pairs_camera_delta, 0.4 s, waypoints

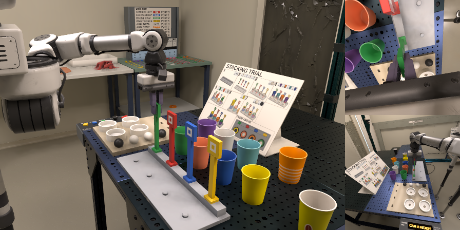R -53 -17 935, 0 94 34, -87 16 -47, 9. Base. Camera 492, 1 -94 -35

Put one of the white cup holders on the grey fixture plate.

position x=+0 y=+0 z=+0 grip=+19 | base forward=+0 left=+0 turn_left=+0.0
